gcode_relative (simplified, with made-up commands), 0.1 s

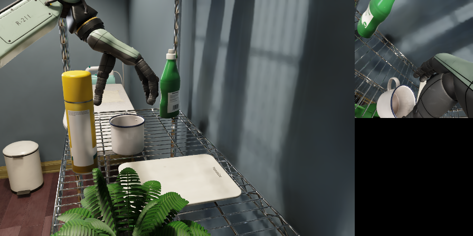R 391 -685 129, -25 6 -97, -21 -98 0, 110, tips 20 -8 149, 27 120 150, 5 121 150, -16 121 145. Camera -269 -542 329, 86 -38 -35, -39 -92 3

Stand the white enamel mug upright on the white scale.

G91 G1 X-2.4 Y-1.6 Z-10.1 A0.0 B0.0 C0.0 S109.6
